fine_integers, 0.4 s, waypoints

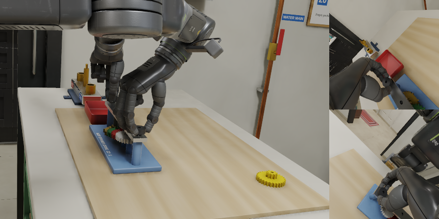R 442 -122 100, 0 0 -100, -98 -18 0, 18, tips 15 30 124, 23 62 125, 6 64 125, -10 43 56, -22 42 51. L 441 103 101, 0 0 -100, -23 -97 0, 18, tips 16 -31 124, 24 -65 125, 6 -62 125, -10 -43 56, -22 -41 51. Base. Camera 194 -827 355, 37 89 -28, 93 -36 10
44168,-12208,10003,24106,-20093,-27,1759,1459,3016,12361,2314,6191,12477,575,6358,12500,-989,4336,5557,-2180,4206,5059,44116,10310,10137,-31172,3618,-25,1779,1604,-3061,12388,2355,-6457,12500,639,-6222,12505,-1000,-4298,5566,-2198,-4146,5094,0,0,0

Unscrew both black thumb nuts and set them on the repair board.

44166,-12106,10148,23297,-21033,-61,2086,1475,2823,12396,2265,6461,12501,576,6481,12524,-1001,4361,5543,-2106,4125,5126,44149,10387,10133,-30993,4855,-4,2136,1602,-2850,12411,2324,-6707,12512,647,-6490,12506,-1010,-4318,5527,-2143,-4153,5174,-9,9,0
